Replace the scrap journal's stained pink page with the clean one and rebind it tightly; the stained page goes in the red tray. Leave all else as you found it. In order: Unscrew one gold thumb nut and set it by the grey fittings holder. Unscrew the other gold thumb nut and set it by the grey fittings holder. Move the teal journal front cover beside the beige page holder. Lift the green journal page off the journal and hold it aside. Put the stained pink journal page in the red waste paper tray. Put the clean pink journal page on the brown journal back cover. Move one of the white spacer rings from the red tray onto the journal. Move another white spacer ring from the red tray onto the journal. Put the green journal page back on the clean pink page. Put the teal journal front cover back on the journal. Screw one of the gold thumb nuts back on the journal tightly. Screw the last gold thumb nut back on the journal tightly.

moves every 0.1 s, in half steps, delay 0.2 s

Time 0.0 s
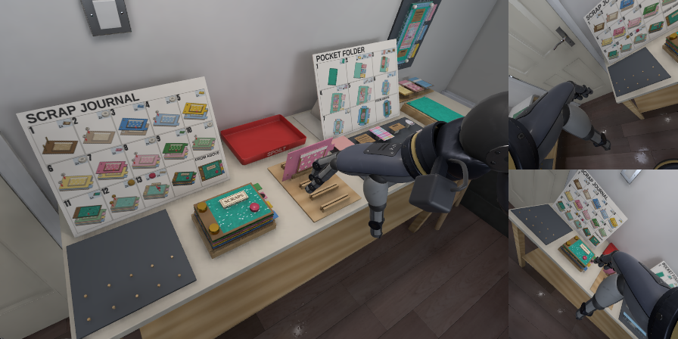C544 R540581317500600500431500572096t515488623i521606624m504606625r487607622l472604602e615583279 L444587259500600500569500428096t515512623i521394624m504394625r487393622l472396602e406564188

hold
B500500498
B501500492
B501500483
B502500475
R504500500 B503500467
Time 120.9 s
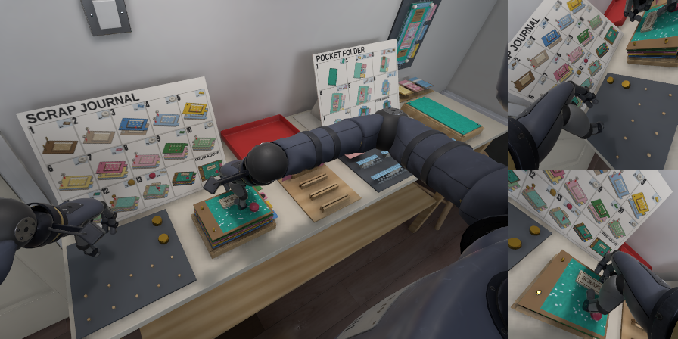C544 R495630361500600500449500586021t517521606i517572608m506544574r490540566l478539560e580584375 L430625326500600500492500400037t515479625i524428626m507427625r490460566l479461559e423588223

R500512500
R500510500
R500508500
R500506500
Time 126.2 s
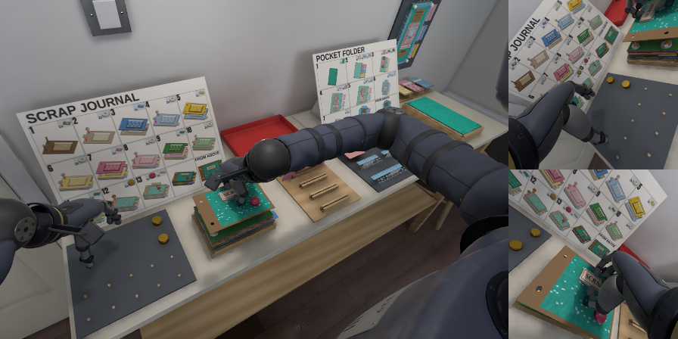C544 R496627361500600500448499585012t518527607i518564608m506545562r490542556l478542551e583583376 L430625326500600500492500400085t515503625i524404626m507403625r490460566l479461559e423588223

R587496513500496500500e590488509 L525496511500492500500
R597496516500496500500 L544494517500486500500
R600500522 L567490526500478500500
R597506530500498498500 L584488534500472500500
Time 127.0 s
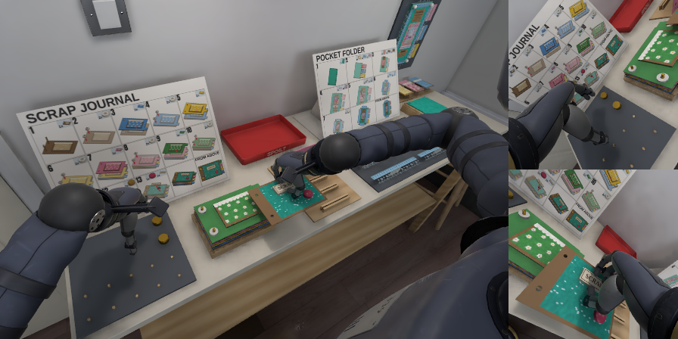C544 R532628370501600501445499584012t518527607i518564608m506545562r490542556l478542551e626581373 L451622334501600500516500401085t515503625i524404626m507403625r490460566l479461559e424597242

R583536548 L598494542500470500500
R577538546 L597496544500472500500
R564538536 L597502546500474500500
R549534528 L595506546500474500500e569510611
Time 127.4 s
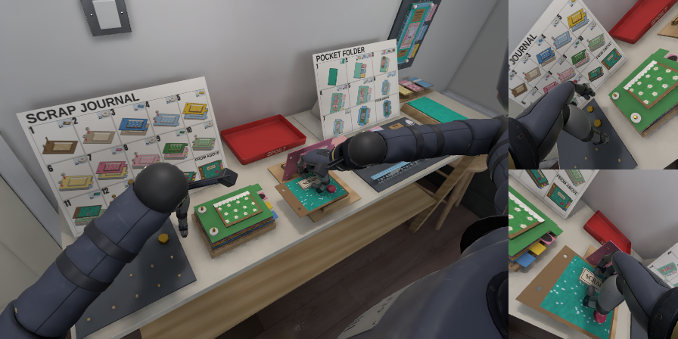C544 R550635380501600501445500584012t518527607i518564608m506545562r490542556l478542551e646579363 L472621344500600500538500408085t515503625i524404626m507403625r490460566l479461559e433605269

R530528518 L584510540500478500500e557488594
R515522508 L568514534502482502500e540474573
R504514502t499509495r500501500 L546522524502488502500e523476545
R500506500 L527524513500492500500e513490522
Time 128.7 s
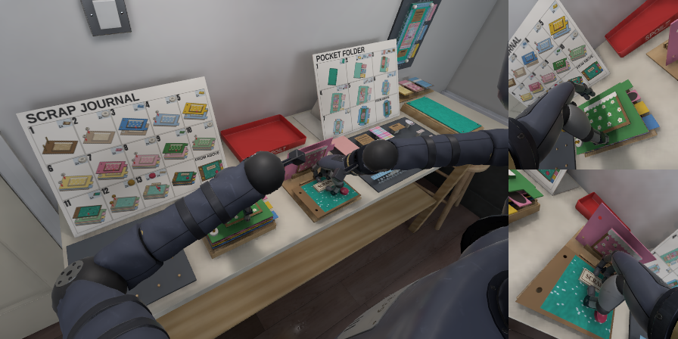C544 R560644386501600501446500584012t518528607i518564608m506545562r490543556l478542551e652578358 L497627355500600501558501418084t515503625i524404626m507403625r490460566l479461559e447603291

Rt500497500i500503499 L498510500t500497500i500504500m500505500
Rt500495501i500504500 Lt500497500i500504500m500505500
R500498500t499493500i499508500m500499503r500499502l500499501 L500502500t500497500i500504500m500505500
R500492500t499496500i499506500m500499507r500498504l501497503 Lt500502500i500504500m500505500
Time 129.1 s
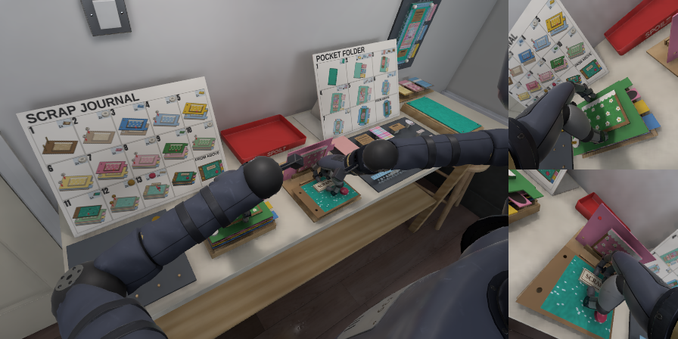C544 R560644386501600501446500584015t518525607i518566608m506545562r490543556l478542551e652578358 L496631355500600500558501418073t515498625i524409626m506410625r490460566l479461559e447604290

R500482500t499498499m500498507r500499503l500499504 Li500504500m500501500
R500468496m500499507r500499506l500499503 Li500504500
R501454490t500501499i499500500m500500505r500499505l501499506 Lt500501500i500504500m500499500
R502444486m500501504r500499505 Lt500501500i500505500
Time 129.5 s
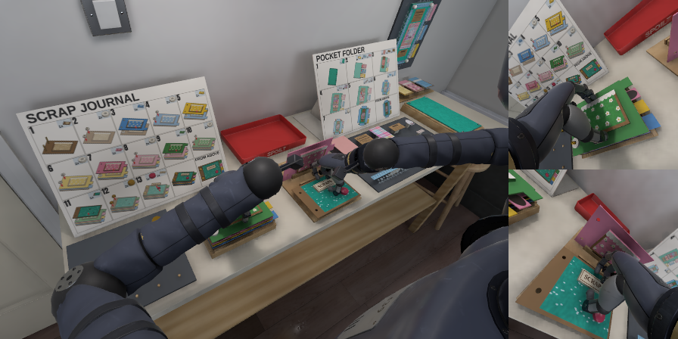C544 R560641386501600501446500584022t517520607i517573608m506543569r490541560l478540554e653577358 L496631356500600500558501418070t515499625i524414626m506414625r490460566l479461559e447604290

R502442482r500500502 Li499500500m500501500
R502454484r500500502 Lt500493501i500502500m500504500r500500499l500500499
R502472486 Lr500500498l500499498
R501488492 Lr500500497
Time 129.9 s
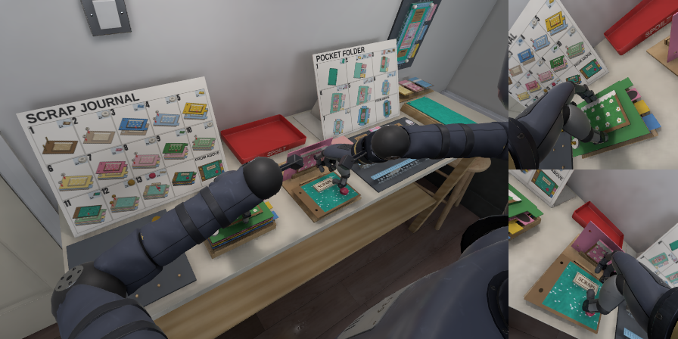C544 R560629383501600501446499584022t517521606i516573608m506544574r490540565l479539559e654574357 L496631356500600500558501418071t515500625i524416626m506414625r490460566l479461559e447604290

Li500502500m500503499
R500500500 Lt501494500i499502500l500500499
Lt501493500i499503500m500503500r500499499
Lt501492500m500503500r500499498l501500498
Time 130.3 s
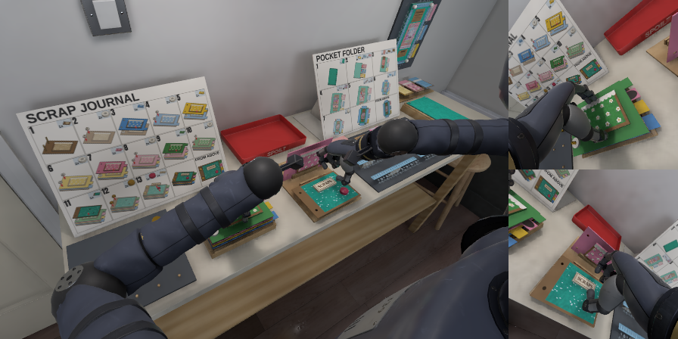C544 R560627381501600501446499584022t517521606i516573608m506544574r490540566l479539559e655574357 L496630355500600500558501418065t515497625i523418626m506416625r490460563l478460557e447604291

Lt500491500i500503500m500504500
Lt500492500i500503499m500504499
Rt500498504i500503506m500500505 Lt500492500i500503499m500505499r500500499l500499499
Rt501490513i501514514m499505523 Lt500492500i500503500
Rt500478517i503525516m498528544 Lt501491500i500503500m500506499r500500499l500499499
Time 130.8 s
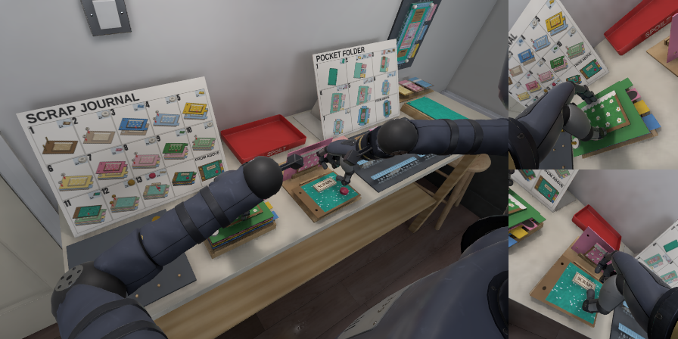C544 R560627381501600501446500584022t517521606i516573608m506544574r490540566l479539559e655574357 L496630356500600500558501418058t515491625i523421625m507417625r490459561l479460555e447604291

Rt500471512i504526509m499551543 Lt501489500r500499499l500500499
Rt500478505i505515503m500552527 Lt501488500i500504500m499507499r500499498
Rt498487500i505505501m503538508 Lt501487500l500500499
Ri504503500m502518501 Lt501486499i500505499m499508498
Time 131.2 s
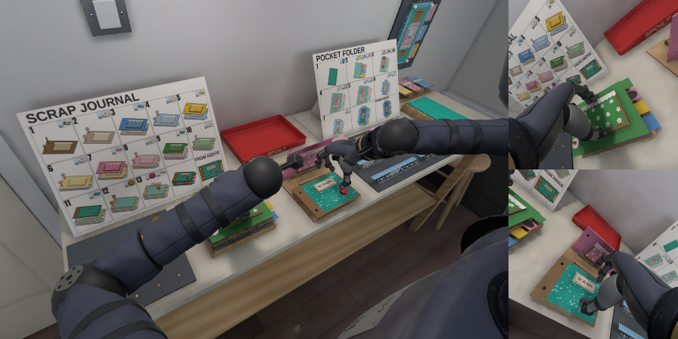C544 R560627381501600501446500584079t517496624i519601625m504579622r490540566l479539559e655574357 L496630355500600500558500418057t515491625i523421625m507417625r490458560l479459554e447604291

Lt501485499i499506499m500509498l500500499
Lt501483498r499500499
Lt501482498i499507499m500510498l500499499
Lt501481498i499508499
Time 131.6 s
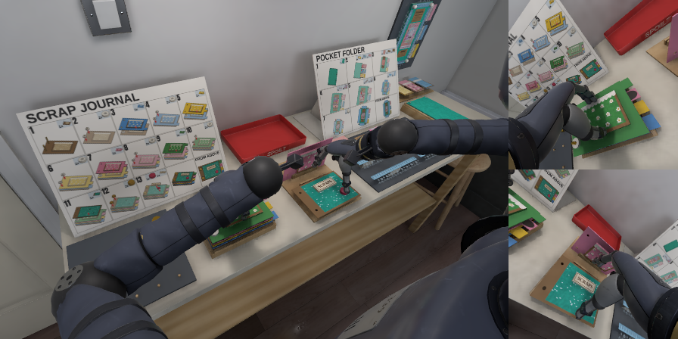C544 R560627381501600501446500584096t515488623i524605625m507606626r490540566l479539559e655574357 L496630356500600500558500418057t515491625i523421625m507417625r490458558l478459553e447604291

Lt501479498m499511498r500499499l500499499
hold
Lt501477498i499510499m499512498r500499498
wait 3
Li500509499l500500499
Lt501485499i500503500m500506499r500501502l501501501
Lt501500500i500491501m500495500r501504504l501502505
Lt500511499i501484500m500488500r500502508l501502507
Lt500514499i501482499m500487500r500501507
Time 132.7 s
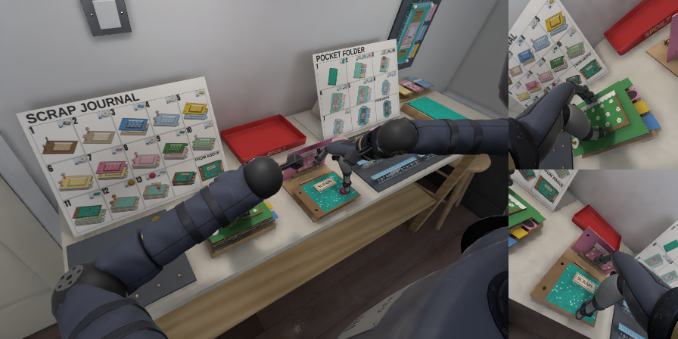C544 R560627381501600501446500584096t515488623i524605625m507606626r490540566l479539559e655574357 L496630355500600500558501418057t515491625i523421626m506417625r490458557l478459552e447604291

R498500500 Lt500515499i501487499l500501504
Lt500511499i500496500m500497500r500500502l500500502
Lt500503499r500500502
Lt500498500r500500501
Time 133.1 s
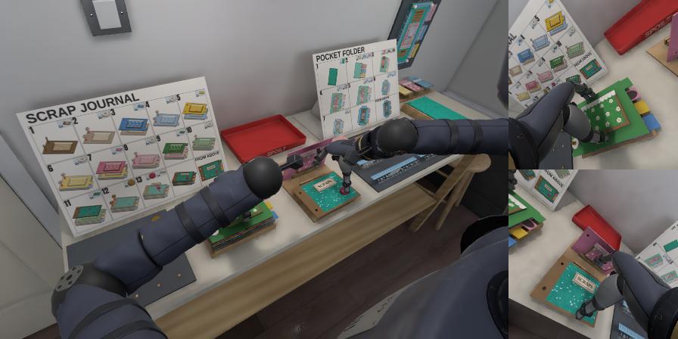C544 R560627381501600501446500584096t515488623i524605625m507606626r490540566l479539559e654574357 L496631356500600500558500418087t515504624i524402625m506403625r490460565l478461559e447605290

Lt500496500i500501500
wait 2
L500498500
L500496500
L500492500
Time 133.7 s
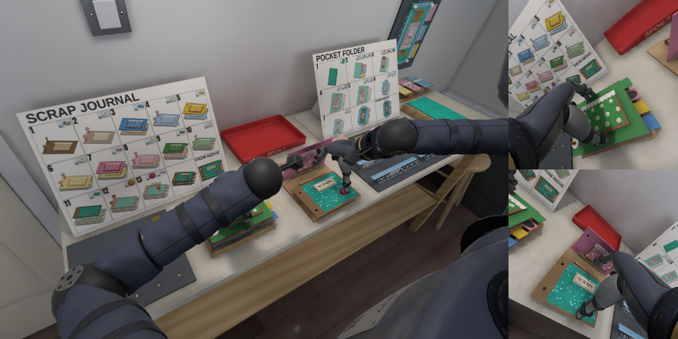C544 R560627381501600501446500584096t515488623i524605625m507606626r490540566l479539559e654574357 L496631355500600500558501418084t515503624i524404626m506404625r490460566l478461560e447604290

L502488500
L502486500
L502486500
L500488500
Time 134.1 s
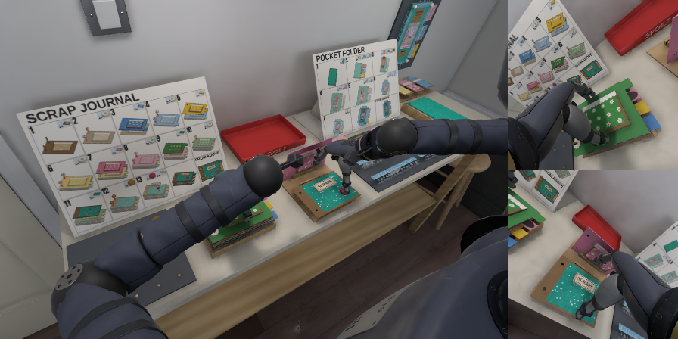C544 R560627381501600501446500584096t515488623i524605625m507606626r490540566l479539559e654574357 L496629356500600500558501418084t515503624i524404626m506404625r490460566l478461560e447604291

hold
L500498500
hold
hold
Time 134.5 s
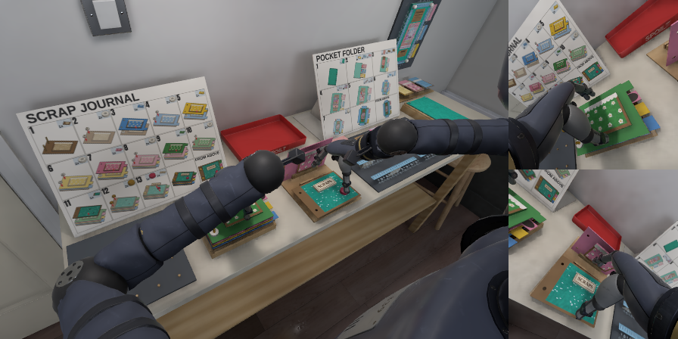C544 R560627381501600501446500584096t515488623i524605625m507606626r490540566l479539559e654574357 L497627356500600500558501418084t515503624i524404626m506404625r490460566l478461560e447603292

L500512498t500494500i500503500m500504500
L500522496i500504500m500505500
L500520496t500494500i500504500m500505500
L500510500t500494500i500504500m500505500
L500504500t500494500i500504500m500505500
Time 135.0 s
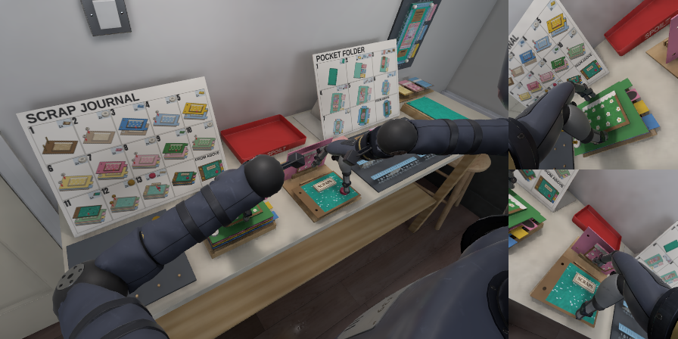C544 R560627381501600501446500584096t515488623i524605625m507606626r490540566l479539559e654574357 L497630355499600500558501418075t515497624i524407626m506408625r490460566l478461560e447605291

Lt500494500i500504500m500505500
Lt500495500i500504500m500505500
R500500500 Lt500495500i500504500m500505500
Lt500495500i500504500m500505500
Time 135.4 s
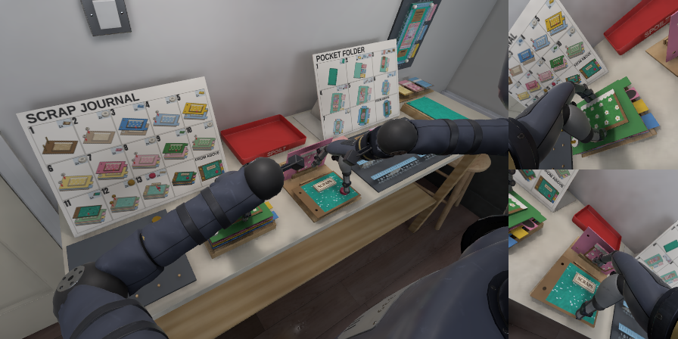C544 R560627381501600501446500584096t515488623i524605625m507606626r490540566l479539559e654574357 L497630355500600501558501418065t515492624i524412626m506412625r490460566l478461560e447605291

Lt500495500i500504500m500505500
Lt500495500i500504500m500505500
Lt499500500i500504500m500501500
Li500505500
Li500505500
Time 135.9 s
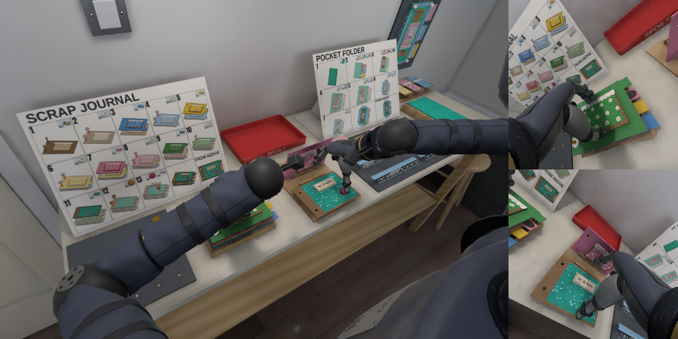C544 R560627381501600501446500584096t515488623i524605625m507606626r490540566l479539559e655574357 L497630355499600501558501418059t515489624i524417626m506415626r490460566l478461560e447605291

Li500501500
Lt501489499i499505499m500505499r500500499l501500499
Lt501478497i499510498m500510498r500500497l501500497
Lt502469495i499515498m500515497
Lr500500497
Lt502469494r500500497l500500498
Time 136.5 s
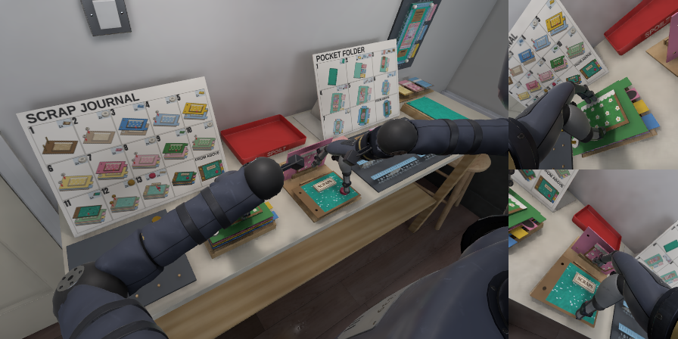C544 R560627381501600501446500584096t515488623i524605625m507606626r490540566l479539559e655574357 L497630355499600501558501419058t515489624i524419625m506415625r490460564l479461558e447605291

Ll501500498
Lr500500497l501499498
Lr500500497l500499498
hold
Lr500499497l500500498
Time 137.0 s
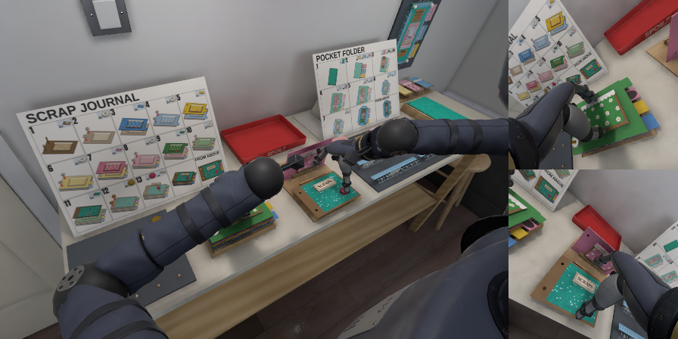C544 R560627381501600501446500584096t515488623i524605625m507606626r490540566l479539559e655574357 L497630355500600501558501419057t515489625i524419626m507415625r490460560l479460555e447605291

hold
Ll500499498
hold
Lr499499499
hold
L500500500
L500496502r500498499
L500492502
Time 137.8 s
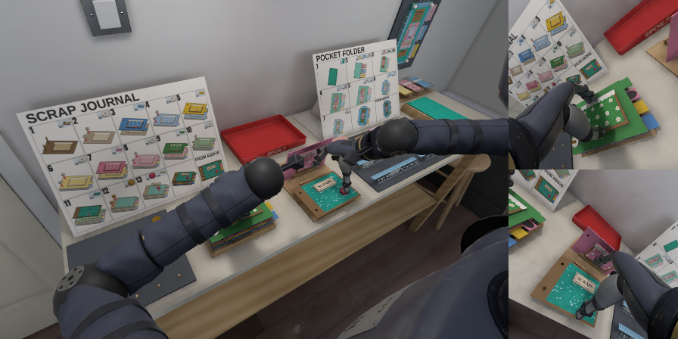C544 R560627381501600501446500584096t515488623i524605625m507606626r490540566l479539559e655574357 L497630355500600500558501419057t515489625i524419626m507415625r490458556l478459552e447605291

L500486502
L500480500502498500500
L500476500e495480509
L500476500500500500500e493470511
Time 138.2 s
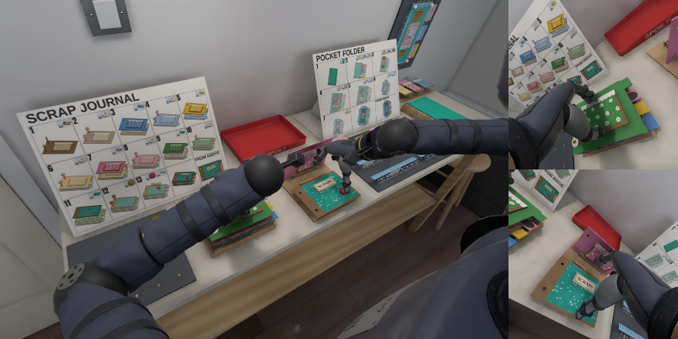C544 R560627381501600501446500584096t515488623i524605625m507606626r490540566l479539559e655574357 L497628355500600501558501419057t514489625i524419626m507415625r490457556l478459551e447604292

L500478500e491470509
L500482500e493474507
L500486500e495478507
L500490500e493480505
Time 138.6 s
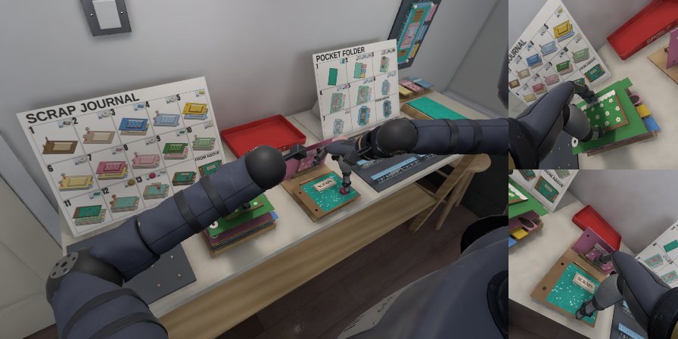C544 R560627381501600501446500584096t515488623i524605625m507606626r490540566l479539559e655574357 L497623355500600501559501419057t514489625i524419626m507415625r490457556l478459551e446598293

hold
hold
hold
Rt500509502i500495501m500495500 L493500495e493492495
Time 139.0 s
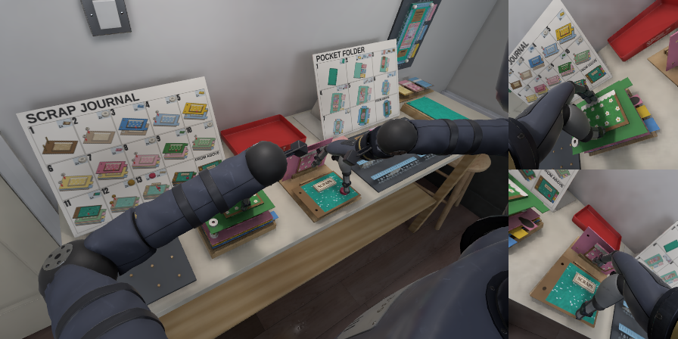C544 R560627381501600501446500584096t515488623i524605625m507606626r490540566l479539559e655574357 L497622356500600501558501419057t514489625i524419626m507415625r490457556l478459551e445595294

Ri500495501 L483498490e481482488
Rt500508501i500496500 L468496482e467476474
Ri500501499m500496500 L457496475e458480461
R498500498i500503498m500496499 L446496467500504500500
R494498497i500506498m500496500 L436496466500508500500
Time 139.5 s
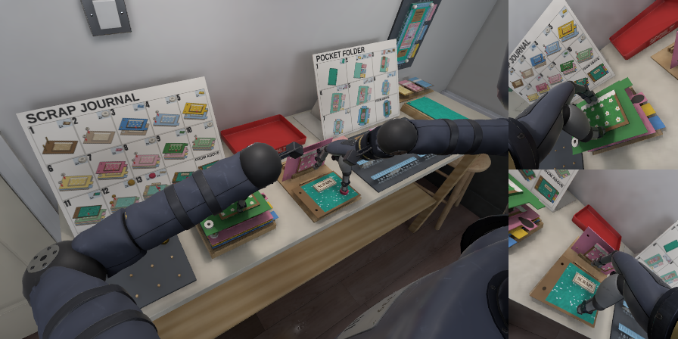C544 R560627381501600501446500584086t515497625i524596627m506601626r490540566l479539559e655574357 L492622353499600501558501419057t514489625i524419626m507415625r490457556l478459551e438591289

R481492492t500507501i500505499r500500499 L428498465498516500500
R463488486500502500500t500499500i500506498r499500500 L422500462498522500500
R441482475i500503499r499500500e442506547 L418500462500528498500
R423478467500502500500t500496499i500501499r500500501e418504559 L414500463500530498500
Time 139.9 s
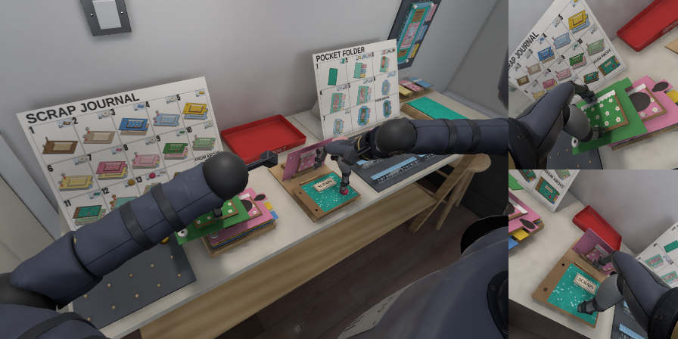C544 R558626380501600501446500584082t515500625i523598627m506597625r490540566l479539559e651575360 L478621346499600500551501414057t514489625i524419626m507415625r490457556l478459551e427590271

R414474461500504500500i501502499e398504562 L414500463498532500500
R410474461498504500500i501503498e386506557 L416500464498532500500
R408478461498504500500i501504498e379502550 L417502466500530500500e488480396
R406484460500504502500t500506501i500506499m500498500r500500499e373502537 L417506468500530500500
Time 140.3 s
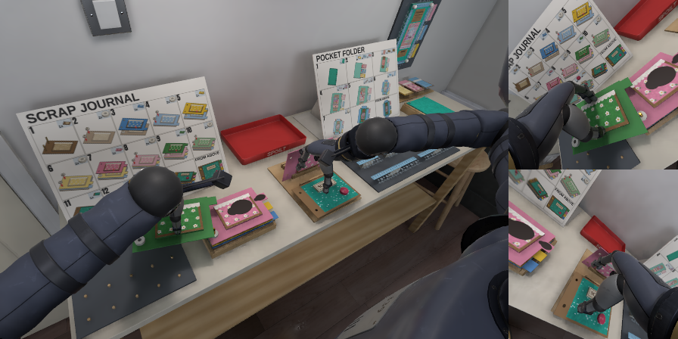C544 R541621373500600501448500585084t515497624i523595627m506597626r490540566l479539559e630576372 L460621337500600499530499405057t514489625i524419626m507415625r490457556l478459551e420584246

R406494462502506502500t500517502i500501500m500492500r500500497l500501498e376506527 L419512468500530500500
R406504462500506500500t500499500i500503498m500500499r500500499l500501500e373512515 L421512470500530498500
R406516462500508500500i500500499m500502500r500500501l500500501e376514505 L429512473500526498500
R408522465502508500500i500501499e384514496 L438510476502522500500
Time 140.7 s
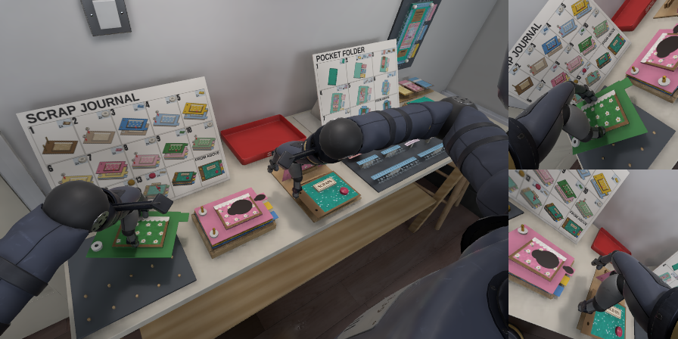C544 R521619365500600500451500587074t515506626i524598627m506592626r490540565l479539558e603577378 L443623330500600499509499400057t514489625i524419626m507415625r490457556l478459551e420580229

R417526470502506500500t500496499i500503498r500500501 L456508483502518502500
R431528474500506502500i500504498 L471506488500512502500
R452528482500504502500i500505498
R471528488 L498500500
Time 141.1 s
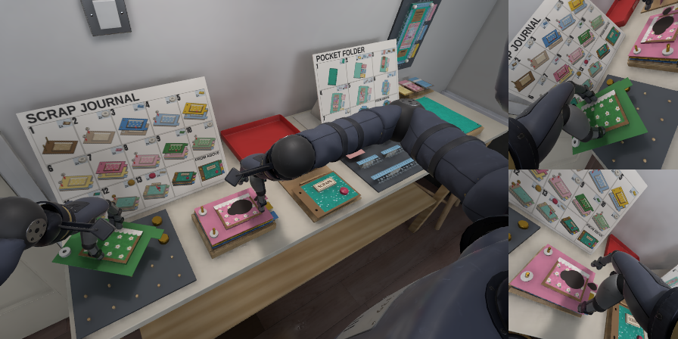C544 R502624358500600501456499590083t515497624i523595627m506596625r490540566l479539560e581581376 L431625326500600500493500400057t514489625i524419626m507415625r490457556l478459551e421578223

R487522494t500507501i501506499m500497500l500500499 L502498500500500500500
R496514498t500517502i500501500m500492500r500500497l500500498
R500506500t501526500i500494501m500487499l501500497
Rt500494499i500501499m500503500r500500501l500500501
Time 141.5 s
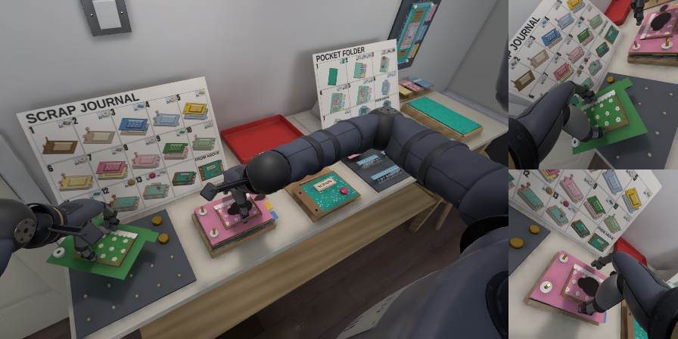C544 R497629355500600501457499590081t515500625i523598627m506595625r490540566l479539559e577584375 L430625326500600500492500400057t514489625i524419626m507415625r490457556l478459551e421578222

Rm500508500r500500502
Ri501504498l500500502
Rt500491499i500501499m500505500
Rt500495500i500501500m500504500
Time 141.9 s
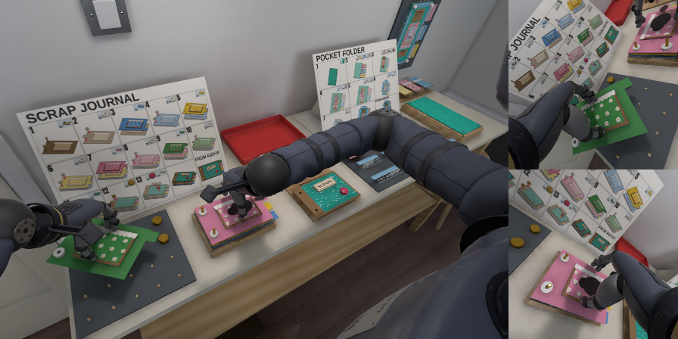C544 R497629355500600501457499590080t515501625i523598626m506595625r490540566l478539560e577584375 L430625326500600500492500400057t514489625i524419626m507415625r490457556l478459551e421578222

Ri500502500
hold
hold
hold
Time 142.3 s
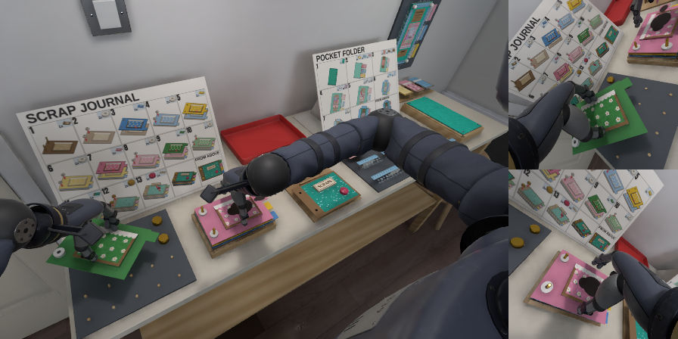C544 R497629355500600501457499590090t515495624i524599626m507599625r490540566l479539560e577584375 L430625326500600500492500400057t514489625i524419626m507415625r490457556l478459551e421578222

Rt500503501m500499500
Rt500512502i500495501m500494500r500500498l500500498
Rt500503500i500499500m500499500r499500500l501500500
Rt500511501i500495501m500494500r500500498l500501499
Rt500495498i500500499m500501500r500500501l500500501
Rt500503500i500498500m500496500l500501500
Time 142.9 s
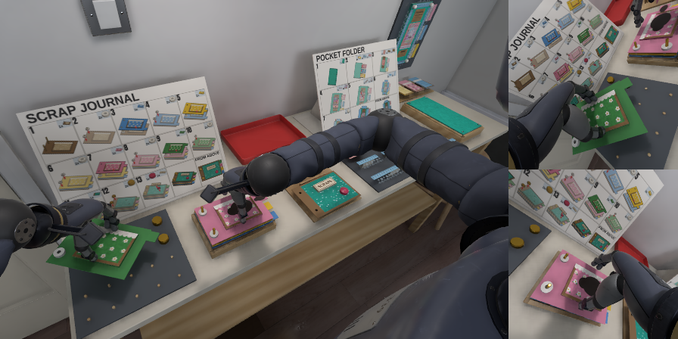C544 R497629355500600501457499590079t515502626i524597626m507596625r490540565l479539559e577584375 L430625326500600500492500400057t514489625i524419626m507415625r490457556l478459551e421578222

Rt500493499i500501499m500502500l500500501
hold
hold
hold
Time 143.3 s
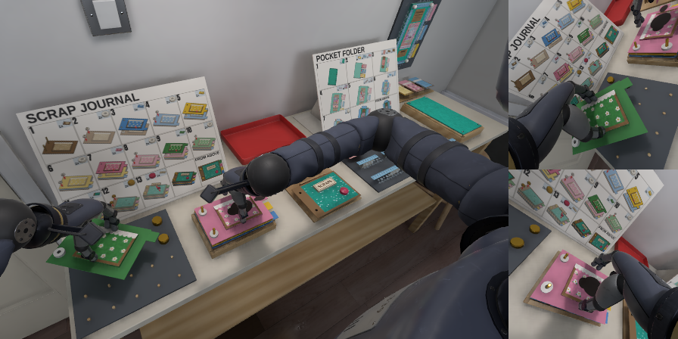C544 R497629355500600501457499590081t515499625i524596626m507595625r490540566l478539560e577584375 L430625326500600500492500400057t514489625i524419626m507415625r490457556l478459551e421578223

hold
R500510500500502500500t500503500i500495500m500495500
R500518500
R500516500500502500500i500495500m500495500
R500510500t500503500i500495500m500495500
